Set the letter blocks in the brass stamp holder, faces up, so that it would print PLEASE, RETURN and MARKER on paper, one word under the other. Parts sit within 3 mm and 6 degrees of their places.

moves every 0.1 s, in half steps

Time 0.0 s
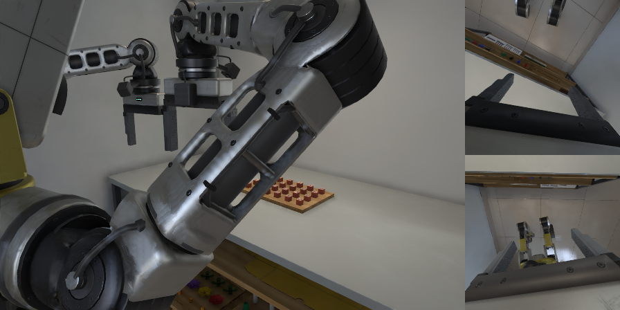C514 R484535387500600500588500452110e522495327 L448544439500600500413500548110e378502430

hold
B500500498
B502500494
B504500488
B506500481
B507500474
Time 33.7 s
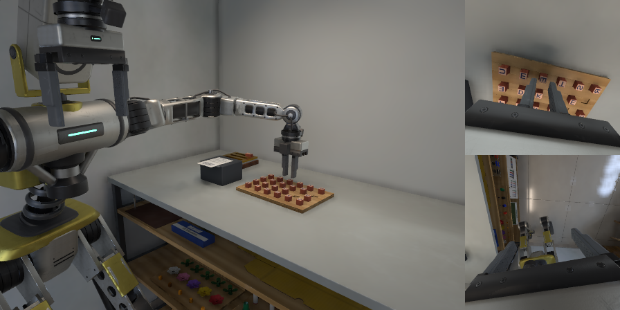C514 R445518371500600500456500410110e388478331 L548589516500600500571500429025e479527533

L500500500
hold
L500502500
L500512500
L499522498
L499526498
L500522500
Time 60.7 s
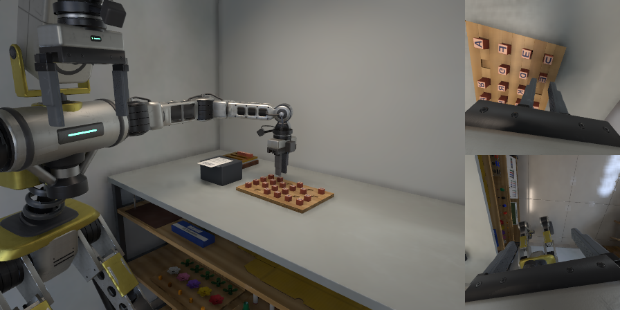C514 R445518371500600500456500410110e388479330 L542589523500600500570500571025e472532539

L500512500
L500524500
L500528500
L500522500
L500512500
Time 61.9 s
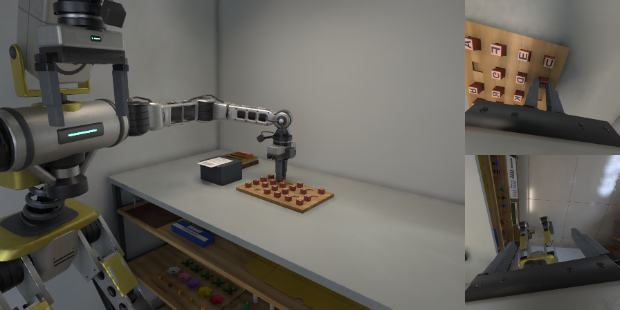C514 R445518371500600500456500410110e388479330 L542594523500600500570500571015e472532539

L500496500
L500480500
L501460502500502500500
L497450509500510500500
L490454520500522500500
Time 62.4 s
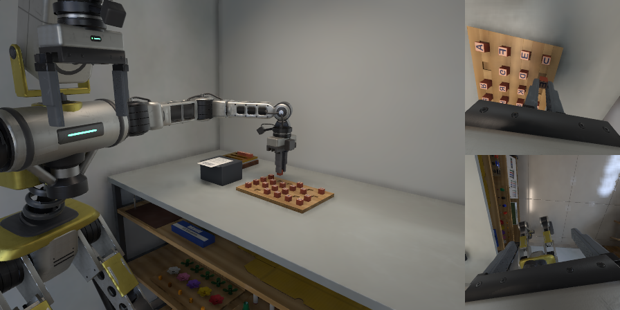C514 R445518371500600500456500410110e388479330 L542586524500600500574500567015e471531539

L482464537500540500500
L474474550500554500500
L468484565500568500500
L465492574502578499500
L462498579502584499500
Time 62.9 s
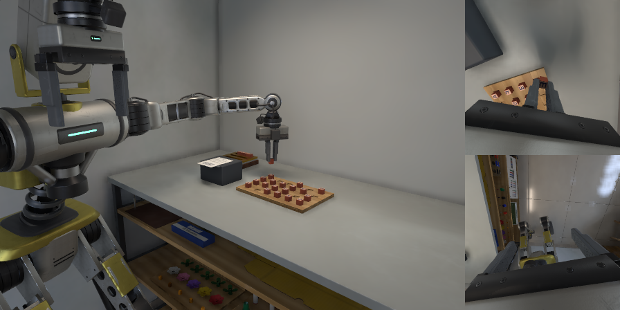C514 R445518371500600500456500410110e388479330 L535581538501600500597499523015e463532545

L462500577503584501500
Re500500500 L462500577503584501500e464512518
L462500577502586499500
L464502577500586500500
L462502579503584501500
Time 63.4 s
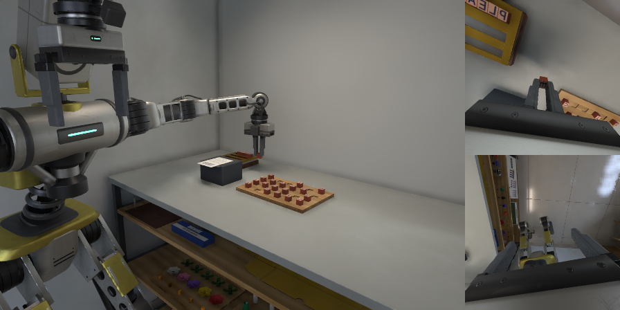C514 R445518371500600500456500410110e388479330 L524581561501600500581500442015e453534550

L462500579503584501500
L462500579502584499500
L462500577502586499500e483508505
L462500577503586501500e486508502
L464500577503584501500e496502501
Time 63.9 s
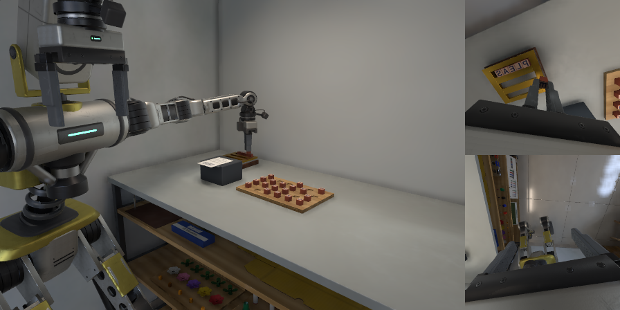C514 R445518371500600500456500410110e388479330 L515581580501600501525501403015e448535552

L464500577503584501500
L464500577503586501500
L464500577503584501500
L467500569502574499500
L474500557502562499500
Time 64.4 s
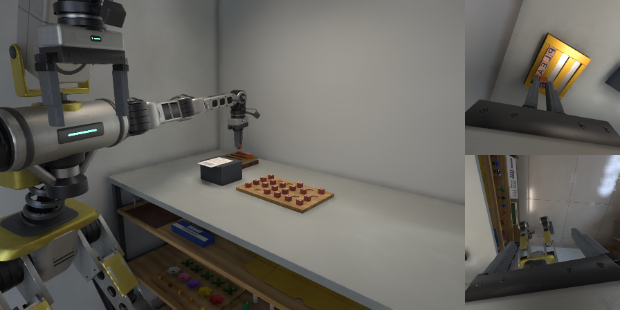C514 R445518371500600500456500410110e388478330 L505581600502600501453502412015e452533550

L483500539503546501500
L489502525503530501500
L496506514503514501500
L498510507502506499500
L501510502
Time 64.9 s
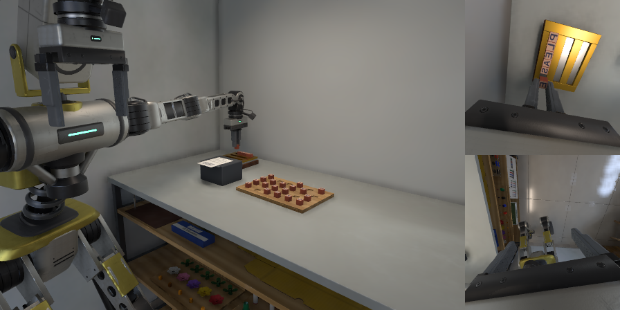C514 R445518371500600500456500410110e388478330 L502582606502600502433503426015e457532548

L498508501
hold
L500502500
hold
hold
hold
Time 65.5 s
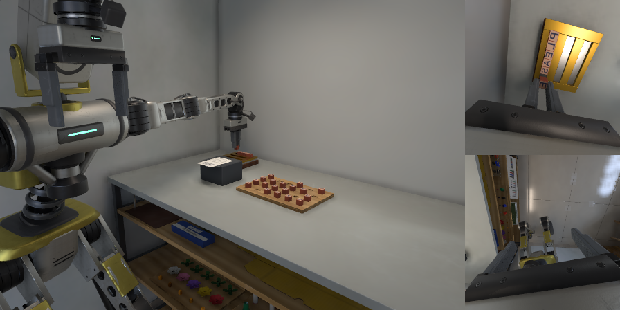C514 R445518371500600500456500410110e388478330 L502583606502600502433503426015e457532548

L501508497498500501500
L503516497
L506516498
L504512499
L501512497
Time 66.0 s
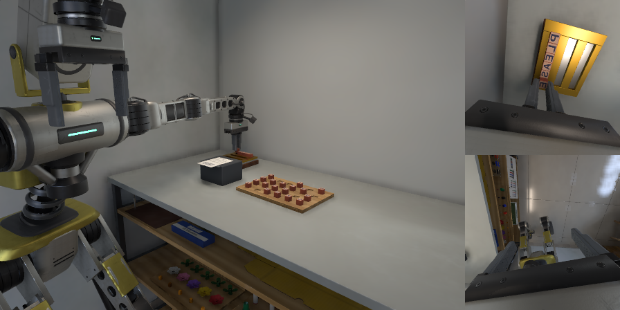C514 R445518371500600500456500410110e388478330 L503587606501600501433502426015e459532547

L499514498
L498514501
L501512502
L500508500
L500502500
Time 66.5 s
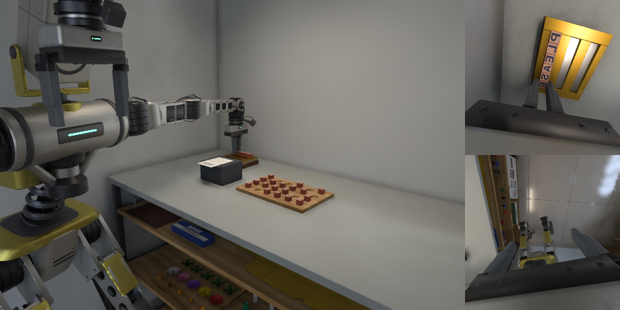C514 R445518371500600500456500410110e388478330 L503589606502600501433502426015e458533548

hold
hold
L500500500500500500510
hold
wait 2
L500498500
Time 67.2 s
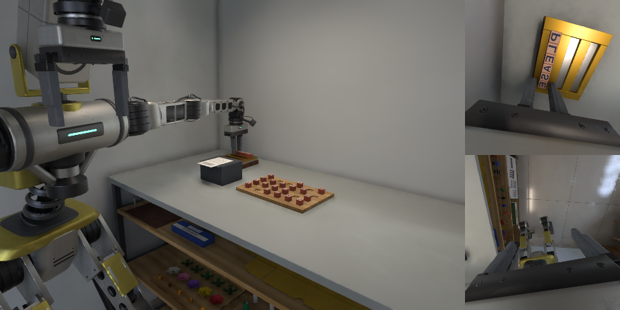C514 R445518371500600500456500410110e388478330 L503589606502600501433502426025e458533548

L500482500
L501466496
L503458484498500501500
L505458471
Re498500501 L511462448e448514521
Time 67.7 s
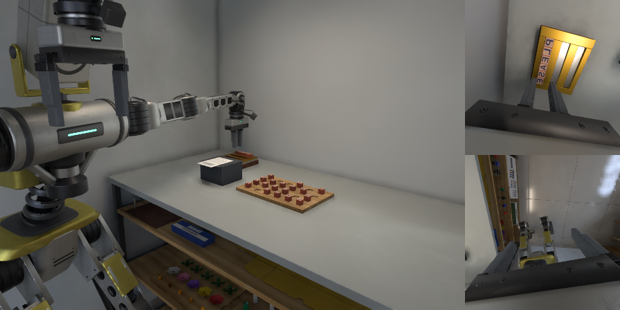C514 R445518371500600500456500410110e388478330 L503582604502600500433502426025e454532550

L513468429
L521474407500502500500
L524480385
L526490372
L527498368499502503500e490510501
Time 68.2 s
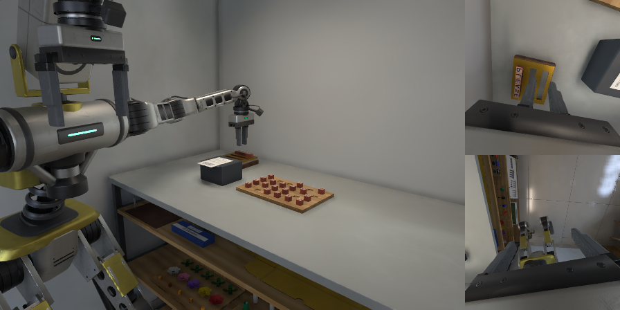C514 R445518371500600500456500410110e388478330 L509575577502600502432503427025e441536553

L529502367e508510498
L529500367
L529500367496502501500
L529502367
L529502367
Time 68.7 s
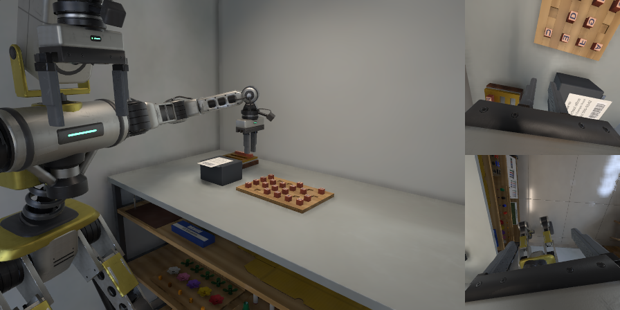C514 R445518371500600500456500410110e388478331 L516574542501600502431502428025e446536552

L529502367498502501500
L530508369
L528516369
L525530381498502501500
L521546395
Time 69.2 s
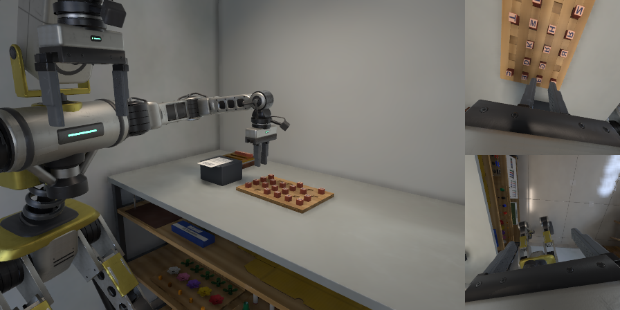C514 R445518371500600500456500410110e388478331 L523578508500600501430501429025e462532546

L516550419
L512542446
L509528468
L503520484
L501514496
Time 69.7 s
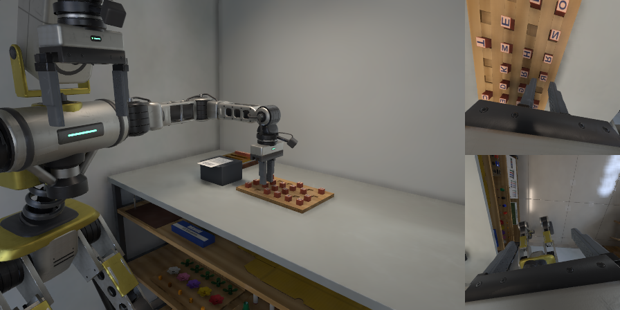C514 R445518371500600500456500410110e388478330 L526588495500600501430501429025e470532540

L500508500
hold
hold
L502502499
L502512499
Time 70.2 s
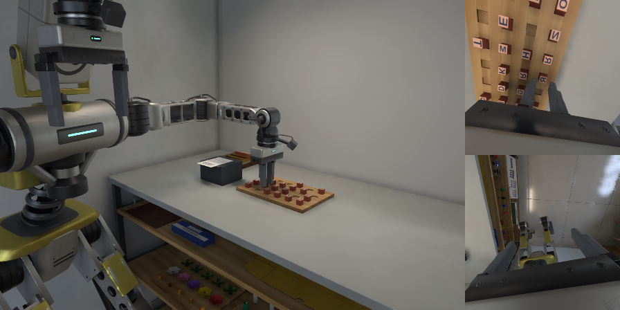C514 R445518371500600500456500410110e388478330 L526589494500600500430501429025e470532540

L500524500
L501526502
L500522500
L500512500
hold
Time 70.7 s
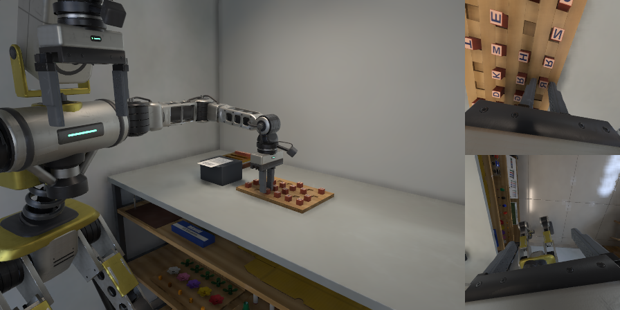C514 R445518371500600500456500410110e388478330 L526594495500600500430501429025e471533540

hold
L500500500498500501475
hold
hold
hold
L500496500
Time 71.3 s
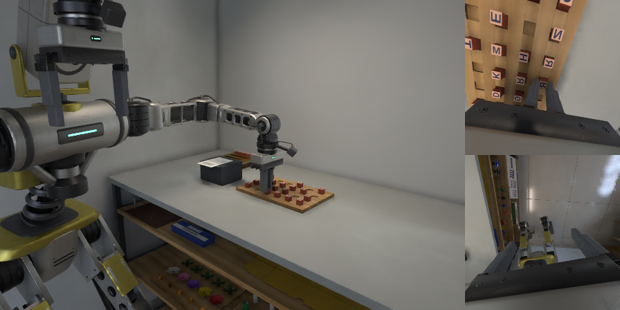C514 R445518371500600500456500410110e388478330 L526594495500600500430500429015e470533540

L500478500
L499458503
L497444516
L494440533
L491440557
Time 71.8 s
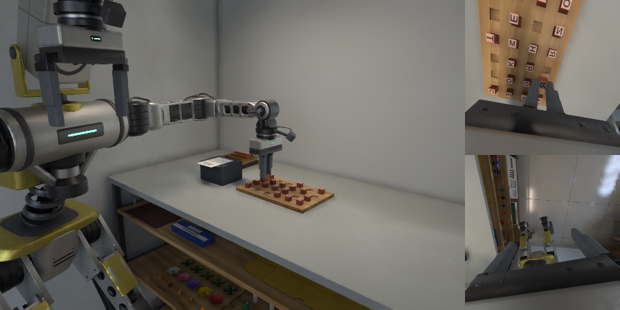C514 R445518371500600500456500410110e388478330 L526583498500600500430500429015e468532542

L488444580
L484454602
L481464617503498501500
Re502500499 L479478624e447516525
L479490624500498500500e452520520
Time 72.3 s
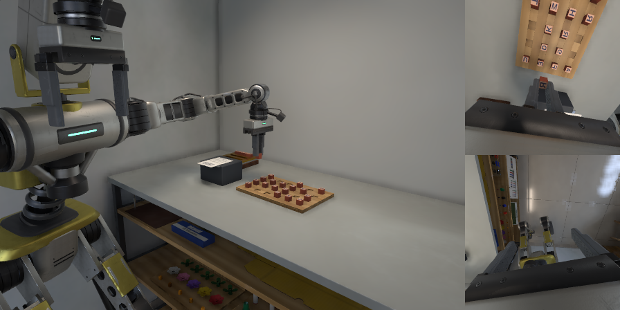C514 R445518371500600500456500410110e388479330 L521572529500600500430500428015e455533549

L480498622500498500500e457516516
L480502622e466512511
L481502624
L481500624502498499500
L479500624
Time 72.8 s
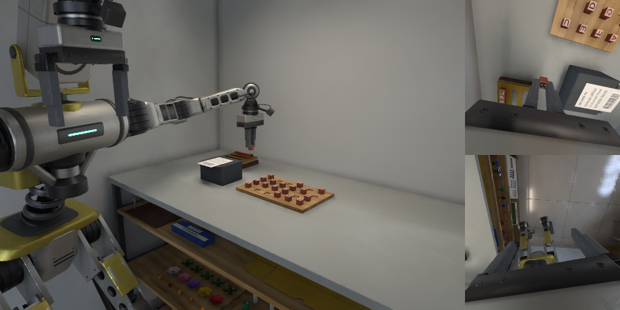C514 R445518371500600500456500410110e388479330 L515572561500600499432500427015e447536552

L480502622502498499500
L484516608
L488532588
L493542563
L496544541
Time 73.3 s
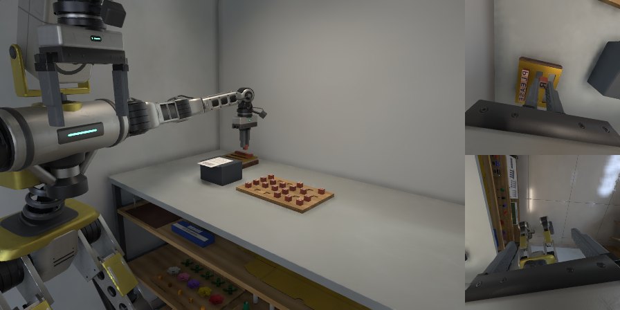C514 R445518371500600500456500410110e388479330 L511579585500600500432500427015e448535552

L500532519
L501518508
L501510502500498500500
L500508500
hold
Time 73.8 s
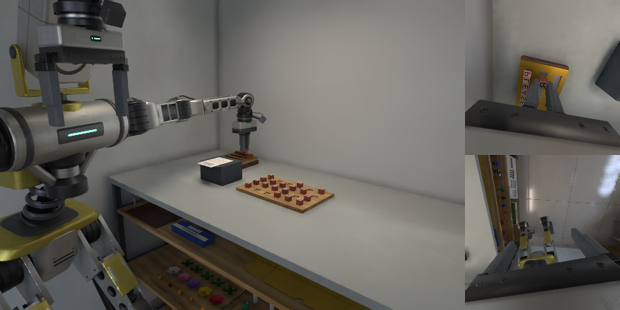C514 R445518371500600500456500410110e388479330 L511583587500600500433500426015e449535551

L500502500
hold
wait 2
L501510497
L501520497
L502522499e502508499
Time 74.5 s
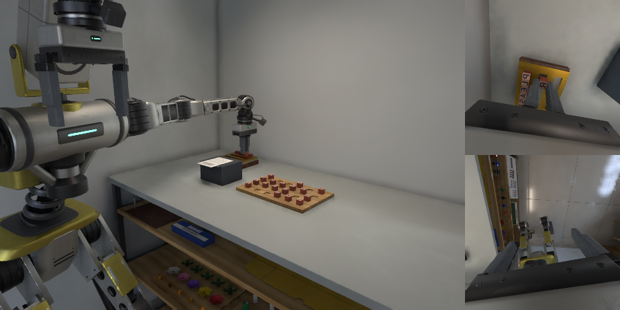C514 R445518371500600500456500410110e388479330 L512586586500600500433500426015e448535551

L500520500
L503514497
L503510497
L503508497
L502508499
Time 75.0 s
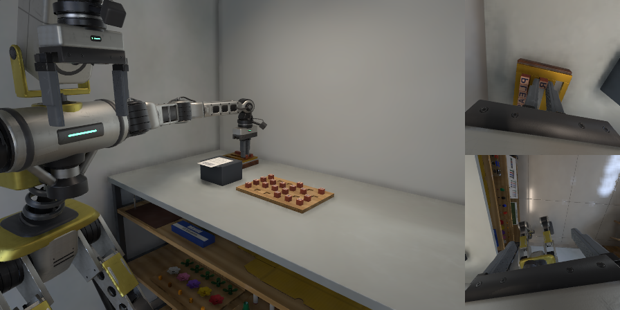C514 R445518371500600500456500410110e388479330 L512589586500600500433500426015e449536551

hold
hold
hold
L501500497500500500510
hold
hold
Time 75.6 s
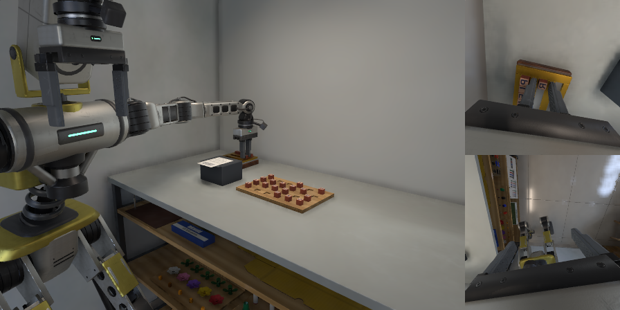C514 R445518371500600500456500410110e388479330 L512590586500600500433500426025e449536551

hold
L499490503
L499472503
L502466493
L505472477
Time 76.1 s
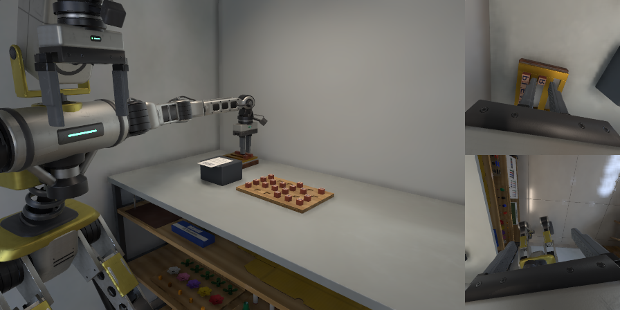C514 R445518371500600500456500410110e388479330 L512584585500600500433500426025e449535551

L509484457500502500500
L513494437
L519498416500502500500
L522500398e498506501
L525500389498502501500e508508498
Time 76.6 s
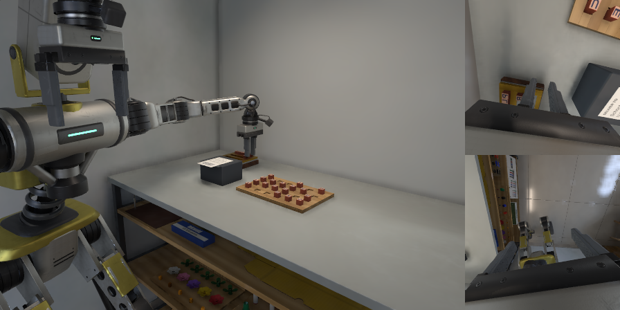C514 R445518371500600500456500410110e388479330 L517583564500600501432500427025e446536552

L527500386498504501500
L526500385
L526500385500502500500
L525504393
L521510407498502501500
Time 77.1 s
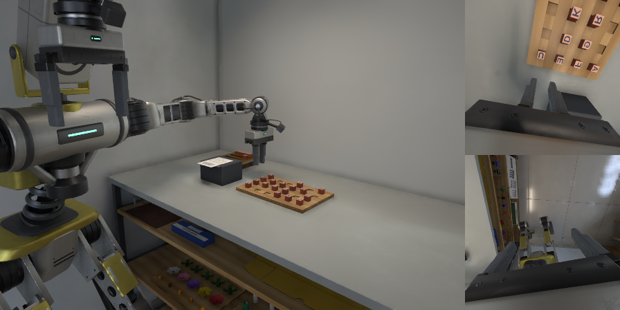C514 R445518371500600500456500410110e388479330 L524584535500600501430500429025e453535550

L515516428498502501500
L511520450
L505518471
L504514486
L502510493
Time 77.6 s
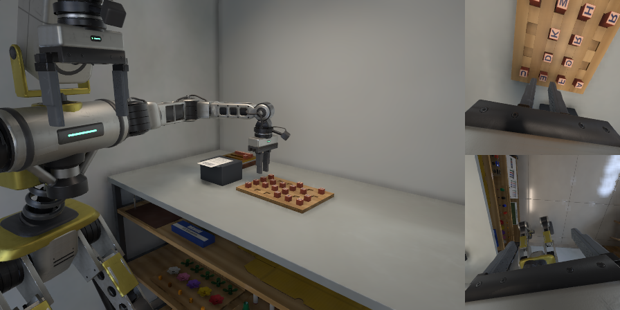C514 R445518371500600500456500410110e388479330 L526588525500600500429500429025e458533548

L501508497
hold
hold
hold
L501514502
L501526502
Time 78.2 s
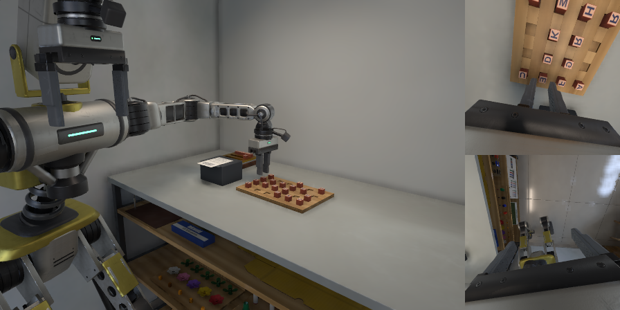C514 R445518371500600500456500410110e388479330 L526590525500600500430500429025e458533548

L500528500
L500520500
L500512500
hold
hold
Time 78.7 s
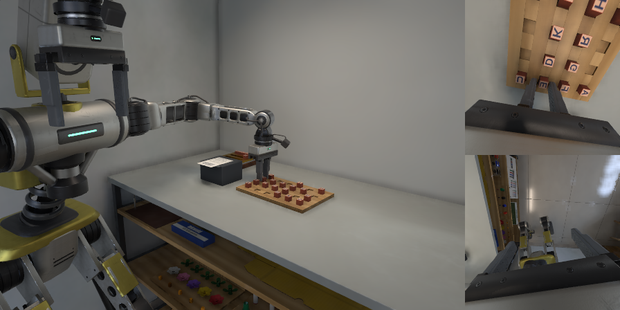C514 R445518371500600500456500410110e388479330 L526594525500600500430500429025e458534548

hold
L500500500500500500475
hold
hold
hold
L500488500
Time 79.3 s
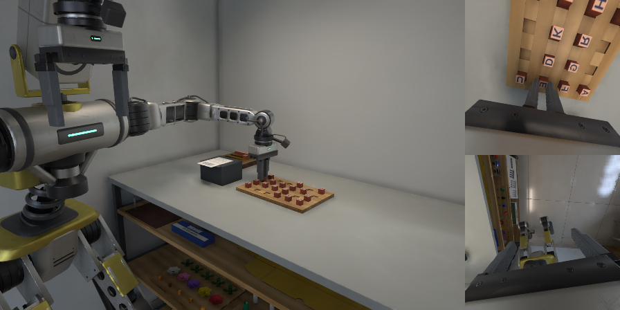C514 R445518371500600500456500410110e388479330 L526594525500600500430500429015e458534548

L500468500
L496454508
L493452523
L487458546
L482468569500498500500
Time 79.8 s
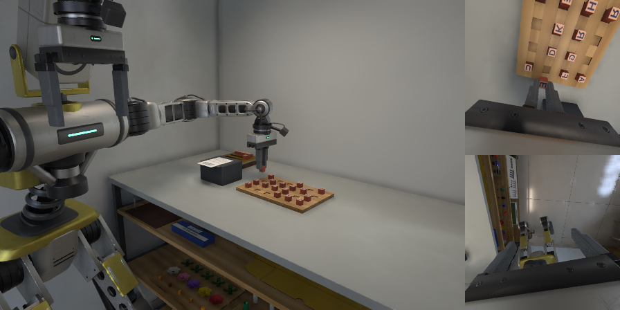C514 R445518371500600500456500410110e388479330 L525585528500600500429500429015e455534549

L476480590e464514512
L470490608500498500500e460520513
L467498620500498500500
L466500622
L466500622503498501500
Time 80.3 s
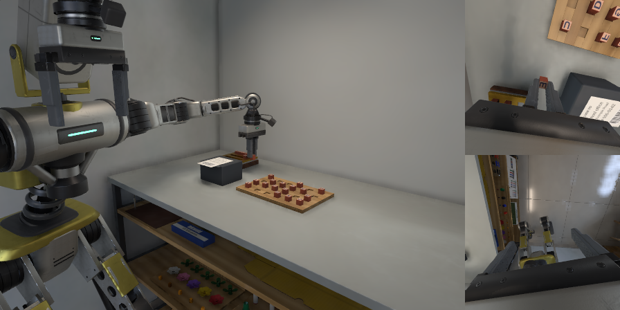C514 R445518371500600500456500410110e388479330 L518581555500600499431499428015e446537552

L467500622502496499500
L469500613
L475500598502498499500
L482500575
L489502550
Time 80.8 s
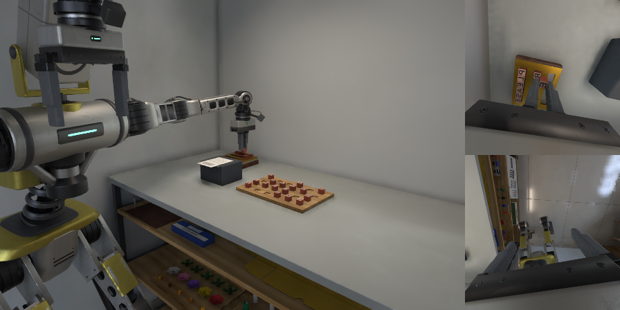C514 R445518371500600500456500410110e388479330 L509581584500600499433500426015e446535552

L495504529
L498508513
L499510504
L501510502
L502506499e504508499
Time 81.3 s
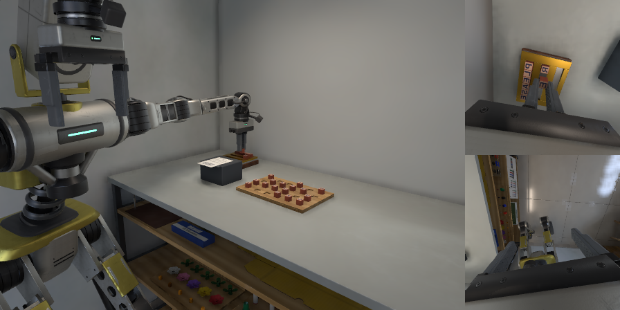C514 R445518371500600500456500410110e388479330 L508583590500600500432500426015e447535552

hold
L500502500
hold
hold
hold
L501508497
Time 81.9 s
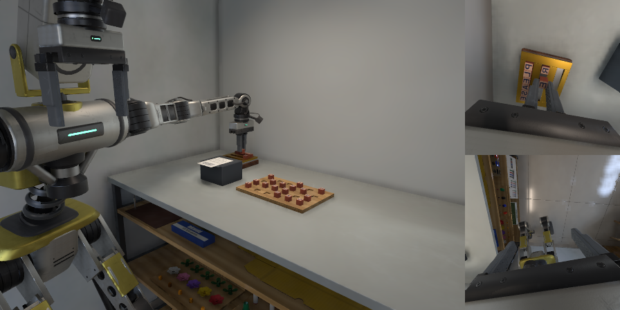C514 R445518371500600500456500410110e388478330 L508584590500600500432500426015e447536552

L501518497
L502522499501498502500
L502520499
L503514497500500500500
L503510497
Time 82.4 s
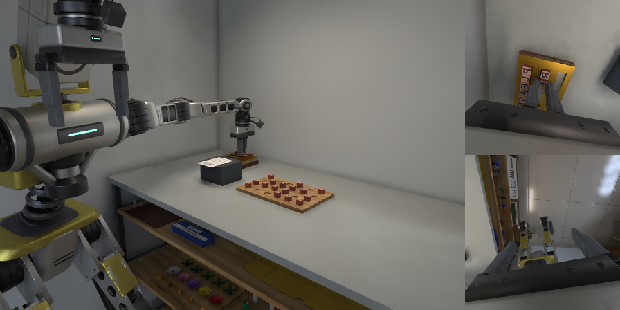C514 R445518371500600500456500410110e388478330 L509588589499600500433500426015e447536552

L501508497
L502508499
hold
hold
L502500499500500500510
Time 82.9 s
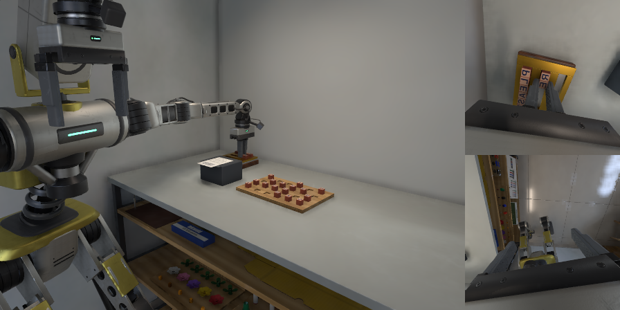C514 R445518371500600500456500410110e388478330 L509590589499600500433500426015e447536552

hold
L500498500
L498482501
L499466498
L508466487
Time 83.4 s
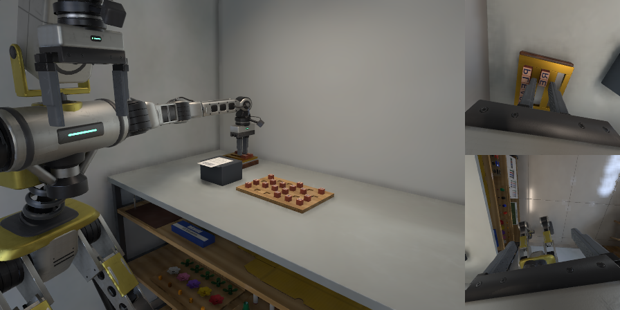C514 R445518371500600500456500410110e388478330 L509586589500600500433500426025e447536552

L518476471
L530488450500502500500
L541496430
L554500412500502500500
L562502398
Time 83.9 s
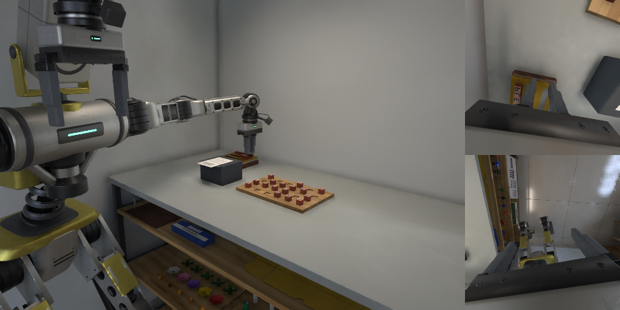C514 R445518371500600500456500410110e388478330 L516583576500600501432500426025e450535551

L565500393500502500500
L564500391
L565500393497502499500
L565500393497502499500
L565500393
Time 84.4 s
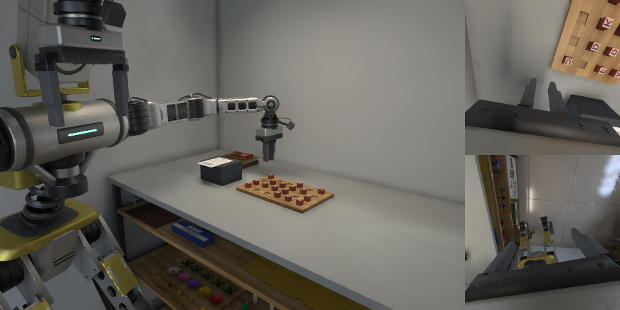C514 R445518371500600500456500410110e388478330 L534583548500600500431500428025e463532545

L565500393500502500500
Re498500501 L565500393e568484449
L563500396499502498500e566484443
L556504406499502498500e561486441
L547514422
